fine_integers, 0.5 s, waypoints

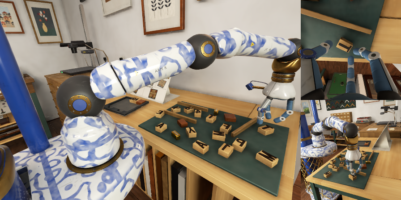R 631 -317 69, 0 1 -100, 91 -42 0, 44, tips 0 -58 147, 14 8 147, -14 8 148. Base. Camera -40 -371 372, 62 70 -36, 73 -68 -7
63108,-31660,6898,-26416,-16924,-90,4383,0,-5808,14684,1353,777,14700,-1393,798,14805,0,0,0

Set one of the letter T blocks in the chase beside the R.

63287,-32181,6610,-26535,-16823,-144,4399,0,-5802,14688,1368,775,14697,-1402,802,14802,9,-10,0
